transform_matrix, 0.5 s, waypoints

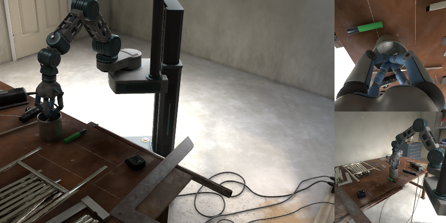R 453 438 122, 9 6 -99, 98 -18 7, 7, tips 0 -14 156, 10 0 154, 0 11 154, -13 0 156. Camera 235 1926 1002, -18 -84 -50, -98 17 7
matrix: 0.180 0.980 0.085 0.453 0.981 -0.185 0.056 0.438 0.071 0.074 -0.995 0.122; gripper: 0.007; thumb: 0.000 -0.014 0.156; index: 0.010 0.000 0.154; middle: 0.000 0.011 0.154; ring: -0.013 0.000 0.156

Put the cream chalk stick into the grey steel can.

matrix: 0.179 0.981 0.070 0.455 0.982 -0.183 0.048 0.440 0.060 0.060 -0.996 0.101; gripper: 0.000; thumb: 0.000 -0.012 0.155; index: 0.010 0.000 0.153; middle: 0.000 0.010 0.153; ring: -0.010 0.000 0.154
